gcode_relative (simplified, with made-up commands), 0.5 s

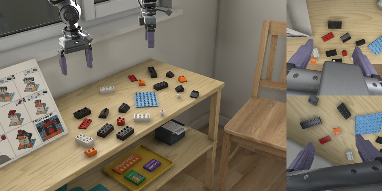R 420 -135 214, 0 0 -100, -77 64 0, 94. L 420 266 214, 0 0 -100, -18 -98 0, 94. Base. Camera -604 937 719, 63 -62 -47, -72 -70 -3

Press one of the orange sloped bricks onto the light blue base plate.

T1 G91 G1 X0.1 Y0.3 Z-34.3
T2 G91 G1 X0.3 Y0.0 Z-33.8
